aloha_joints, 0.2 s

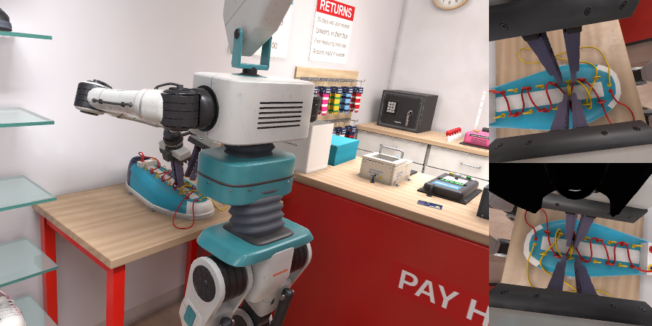R joints 96 39 -113 113 84 -52 -22, 432 -83 882, 12 29 -95, 98 11 16, 20. L joints 88 21 -107 106 72 -55 5, 429 -30 864, 18 -31 -93, -98 -9 -16, 8. Torso joints 387. Base. Camera -769 788 1357, 70 -67 -26, -67 -74 10
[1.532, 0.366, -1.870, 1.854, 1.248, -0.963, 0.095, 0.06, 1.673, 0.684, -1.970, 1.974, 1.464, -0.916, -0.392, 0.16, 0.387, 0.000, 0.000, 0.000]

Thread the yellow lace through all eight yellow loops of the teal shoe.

[1.553, 0.407, -1.855, 1.900, 1.260, -0.970, 0.094, 0.04, 1.668, 0.620, -1.956, 1.964, 1.445, -0.931, -0.326, 0.16, 0.387, 0.000, 0.000, 0.000]
